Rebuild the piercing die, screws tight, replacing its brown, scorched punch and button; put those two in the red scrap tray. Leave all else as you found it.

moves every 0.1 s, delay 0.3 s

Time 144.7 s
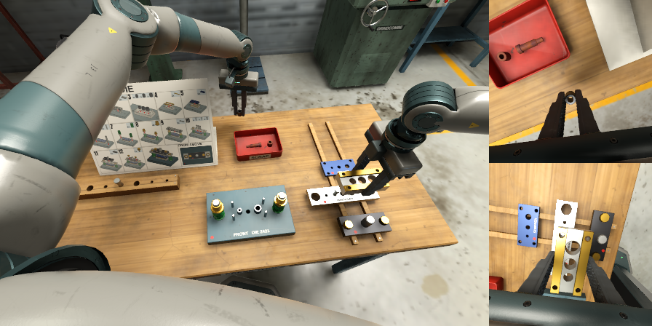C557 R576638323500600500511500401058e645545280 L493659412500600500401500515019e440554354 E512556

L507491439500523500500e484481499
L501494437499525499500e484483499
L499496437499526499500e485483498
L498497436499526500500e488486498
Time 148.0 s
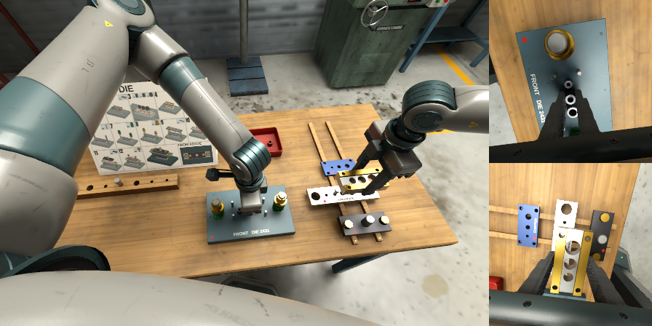C557 R576638324500600500511500401058e645545281 L499665315500600500489500599019e440551355 E512556

L498500499500500500516
hold
hold
L499499499
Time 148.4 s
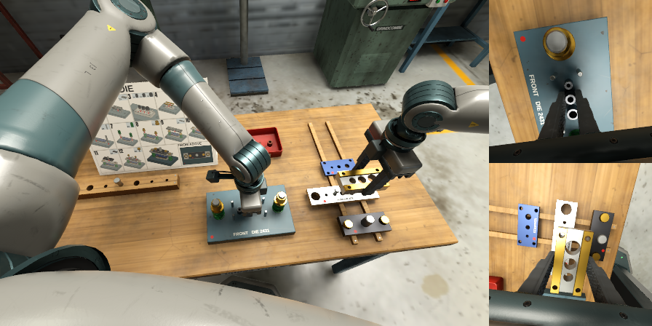C557 R576638324500600500511500401058e645545281 L499666315500600500489500599019e440553355 E512556

L499492499
L499481499
L499467500
L498456502
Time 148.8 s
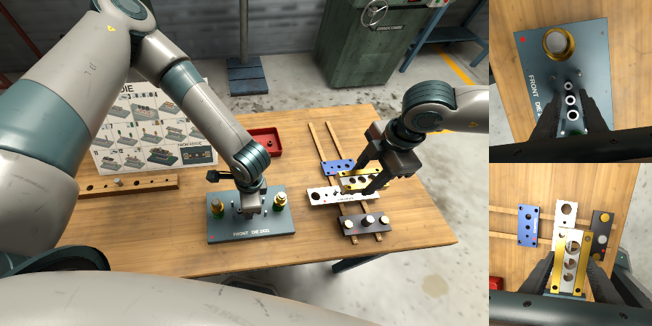C557 R576638324500600500511500401058e645545281 L498666315500600500489500599035e440553355 E512556

L497457512
L496467527e481465496
R492495498 L494481545500500500503e475474496
R480495497 L492491559
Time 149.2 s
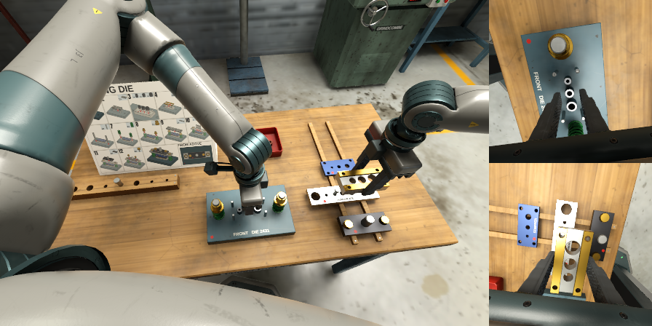C557 R576638324500600500511500401058e645545281 L499656315500600500489500599035e439546355 E512556

R462495495 L484496563
R444495493 L472498560
R431494491 L456499545e442509492
R425494490 L441499527e429514487
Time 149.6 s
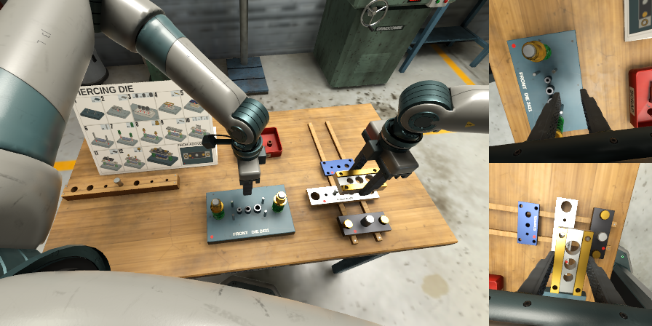C557 R573638323500600500511500401058e644545283 L497650330500600500489500599038e431536354 E512556

R423494489 L431499509e419522481
R424494489 L427499499e419517475
R424494489 L427499494e420518469
R425494489 L427500493e420519462
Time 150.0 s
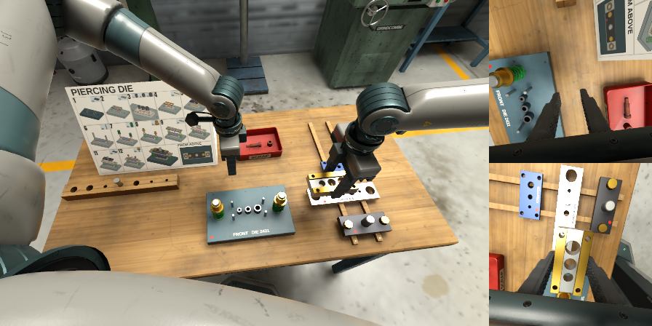C557 R552637321501600500511500401058e632546297 L483649344500600500489500599038e414537351 E512556

R425494490 L427500493e424515457
R425494490501500501500 L428500493e426516451
R430497490 L428499493e430514446
R437502490 L428499493
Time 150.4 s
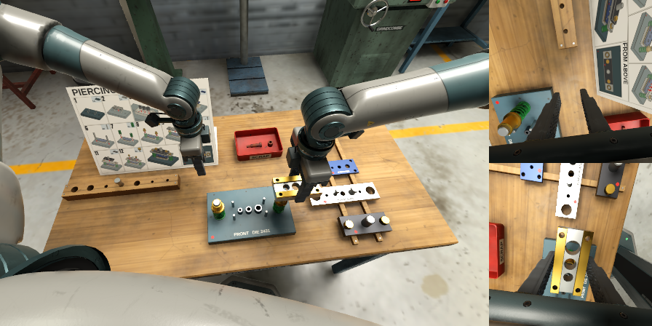C557 R531637318501600500511500401058e612547314 L463650344501600500489500599038e387543341 E512556

R452514492 L428499493
R471531495 L429499492
R487542497 L429499492e451513434
R498544498 L429499493
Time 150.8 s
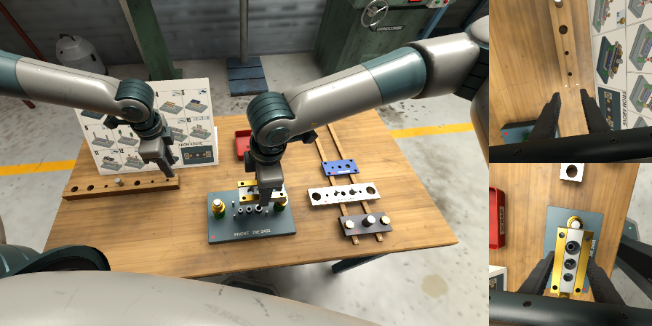C557 R506638315501600500511500401058e589549325 L437650342501600500489500599038e364548324 E512556

R501534499 L431499493
L432499493
R501505499 L443501494
L459506495
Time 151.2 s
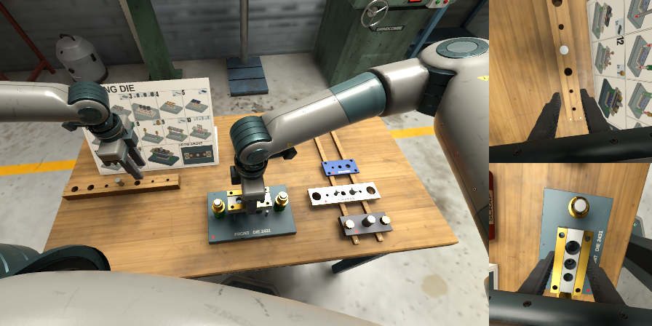C557 R500651315500600500511500401058e581559327 L413650340501600500489500599038e346551302 E512556

L477508497
L490506498
hold
hold
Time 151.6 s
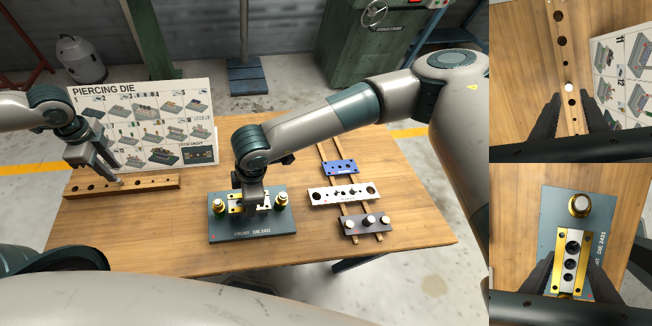C557 R500655315500600500511500401058e581563328 L396651339501600500489500599038e338554284 E512556

hold
hold
hold
R501496498
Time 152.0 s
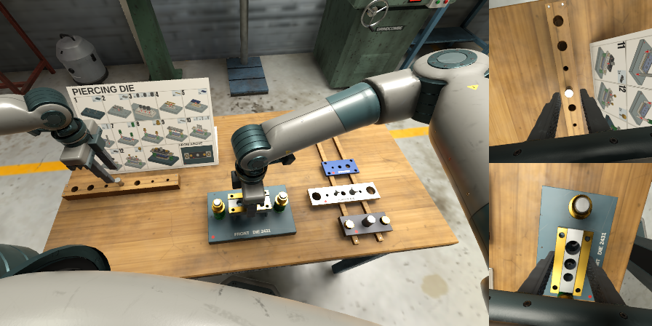C557 R500655315500600500511500401058e580563327 L394652339500600500489500599038e337555282 E512556

R503496498 L503498499
R504496498
L503498499
hold
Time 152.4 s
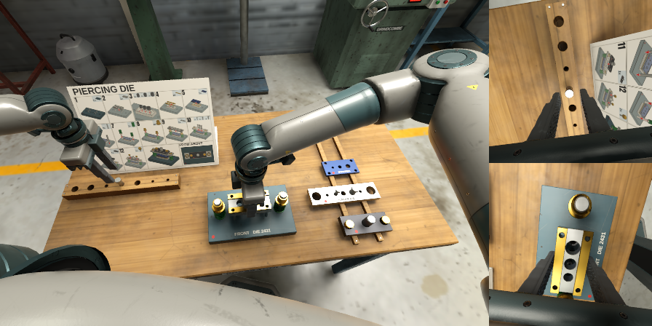C557 R500655315500600500511500401058e581563327 L394652339500600500489500599038e337555282 E512556

hold
hold
R500500499
R500505498
R501509498
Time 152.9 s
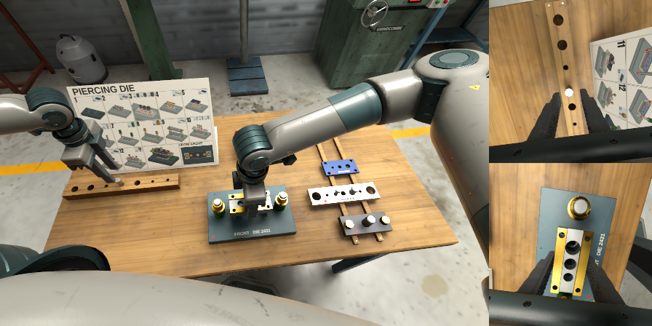C557 R501655315500600500511500401058e581563327 L394652339500600500489500599038e337555283 E512556

R501510498
R501511499
R500511498
R500511499
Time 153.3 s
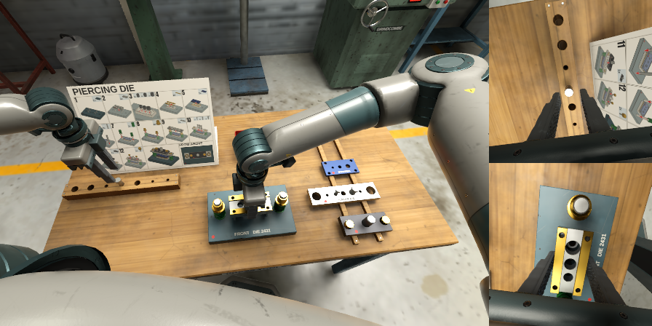C557 R501658315500600500511500401058e581565327 L395652339500600500489500599038e338555283 E512556

R500510499
R501510499
R501509499e497507499
R501505499e498505499
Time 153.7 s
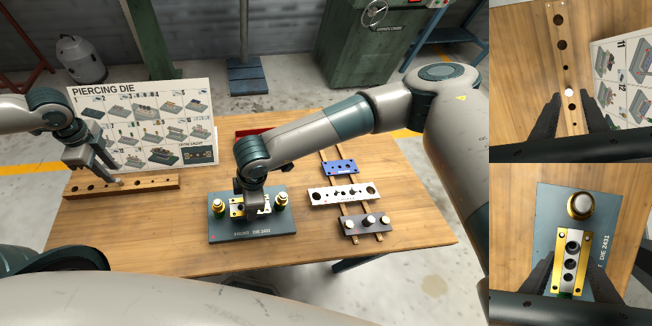C557 R501663315500600500511500401058e581568326 L395652339500600500489500599038e338555283 E512556

Re498501500
hold
hold
hold
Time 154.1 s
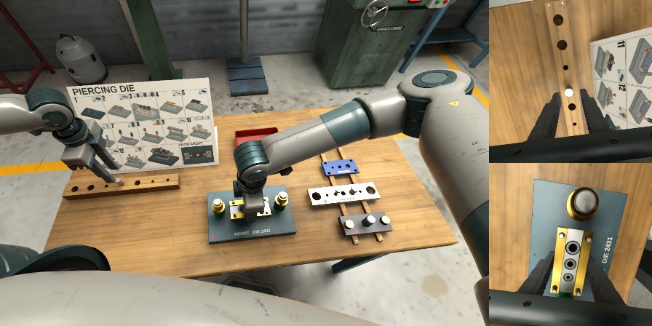C557 R501667315500600500511500401058e580571326 L394652339500600500489500599038e338555283 E512556

hold
R500500498500500500518
hold
hold
hold
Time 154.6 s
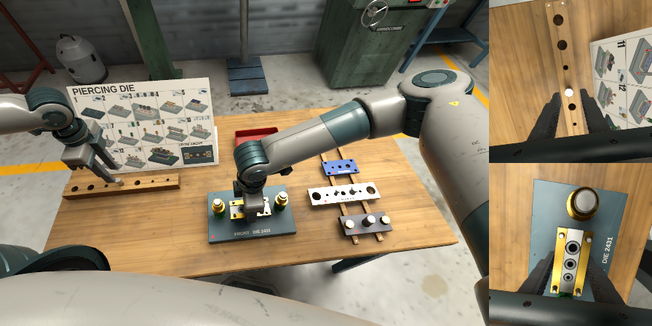C557 R501666315500600500511500401058e580571326 L395652339500600500489500599038e338555283 E512556

R502494499
R502482499 L501499499
R501465499e502472504
R501448499
R502439500
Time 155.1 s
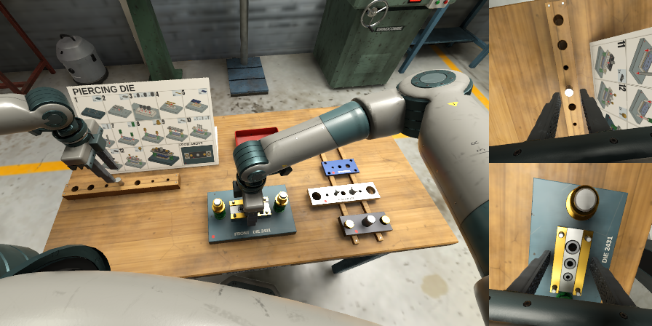C557 R501666315500600500511500401076e580571326 L395652339500600500489500599038e338555283 E512556

R506437501
R516448506
R530465513
R544482520
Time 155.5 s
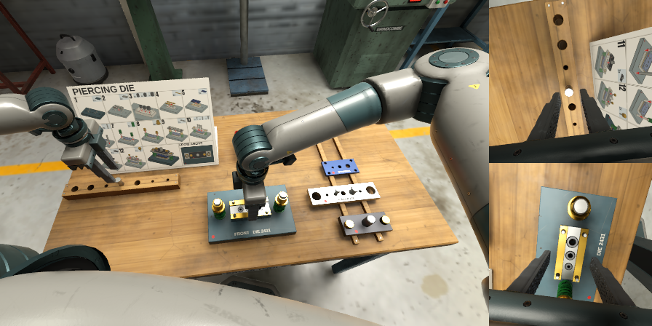C557 R501653315500600500511500401076e581561327 L395652339500600500489500599038e338555283 E512556

R555494527
R562501530e558495476
R564506531e555497474
R564509531
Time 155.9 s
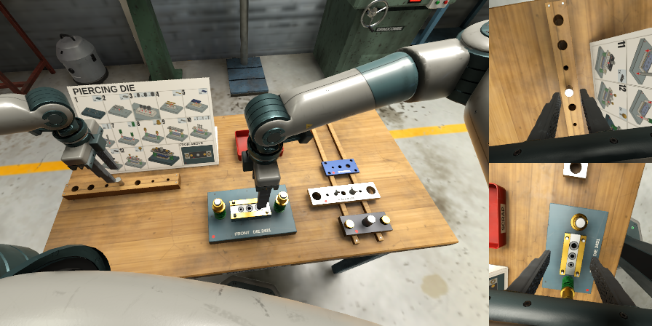C557 R508639319500600500511500401076e591551325 L395652339500600500489500599038e338555283 E512556

R563513531
R563515531
R563518531
R563520531
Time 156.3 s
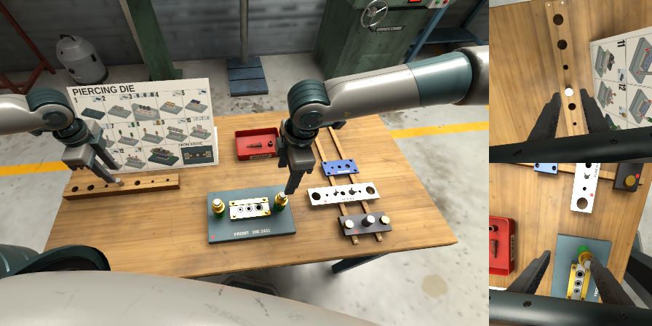C557 R528641329500600500511500401076e609550317 L394652339500600500489500599038e337555283 E512556

R563521530e530508476
R562521531
R562520531
R560520530
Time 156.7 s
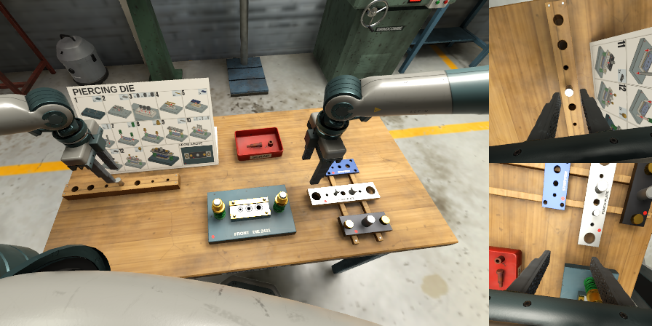C557 R548646340500600500511500401076e623553307 L394652339500600500489500599038e337555283 E512556

R557519528
R548520522
R534520516
R519518508
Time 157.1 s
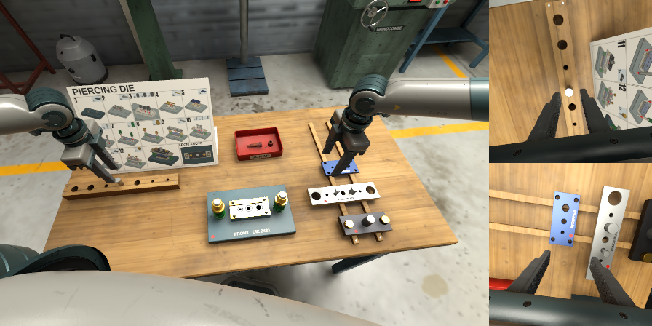C557 R568653350500600499511499401076e631555300 L394652339500600500489500599038e337555283 E512556

R509511503
hold
hold
hold
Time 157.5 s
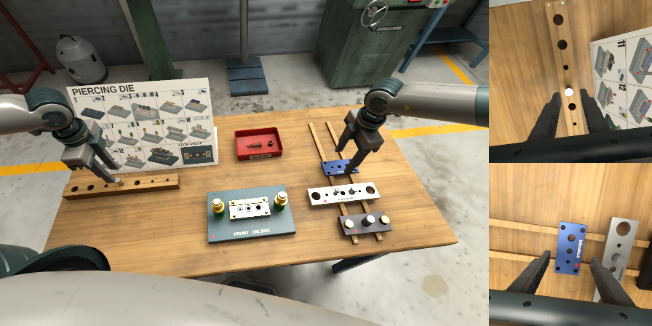C557 R581660356500600499511499401076e633559298 L394652339500600500489500599038e337555283 E512556

R500511499
R501522500e494510505
R501529499
R501526500
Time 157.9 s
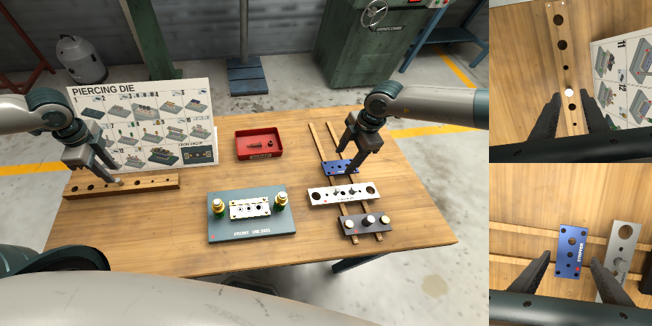C557 R582661357500600500511500401076e633560297 L394652339500600500489500599038e337555283 E512556

R500517499
hold
hold
R501499499501500500460
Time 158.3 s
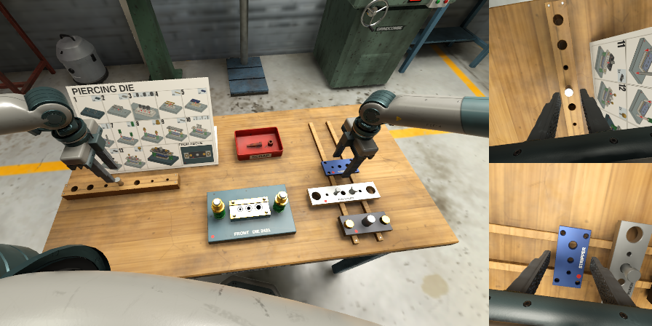C557 R582669357500600500511500401076e631563299 L394652339500600500489500599038e337555283 E512556

R501499499501500500460
R501499499500500500460
hold
hold
